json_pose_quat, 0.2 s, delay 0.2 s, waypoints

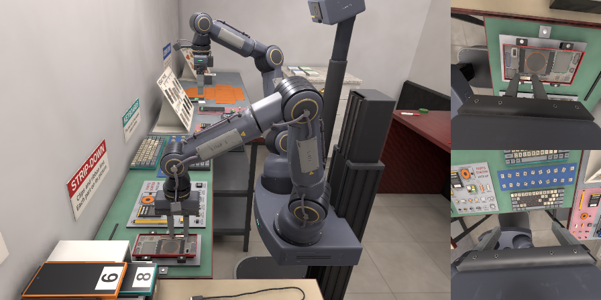R 395 -206 325, 0 0 -100, 0 -100 0, 110. L 439 280 48, 0 0 -100, 100 -1 0, 27. Base. Camera 355 907 604, -5 -90 -44, -100 4 3
{"right": {"position": [0.395, -0.206, 0.325], "rotation": [0.000, -1.000, 0.001, 0.001], "gripper": 0.110}, "left": {"position": [0.439, 0.280, 0.048], "rotation": [0.002, 0.710, 0.704, 0.000], "gripper": 0.027}, "base": [0.000, 0.000, 0.000]}

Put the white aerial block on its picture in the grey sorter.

{"right": {"rotation": [0.000, -1.000, 0.001, 0.000]}, "left": {"position": [0.438, 0.280, 0.042], "rotation": [0.000, 0.711, 0.703, 0.003]}}
